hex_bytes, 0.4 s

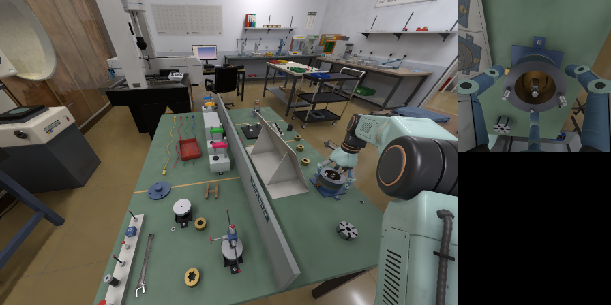R 458 499 468, 0 100 0, 98 0 -20, 110, tips 0 -63 147, 55 31 147, -55 31 147. Base. Camera 571, 0 62 79, 100 0 0

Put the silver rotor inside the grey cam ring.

7D37FA61E7CE9417C65728008378067B07DF80184F7D7801800800800
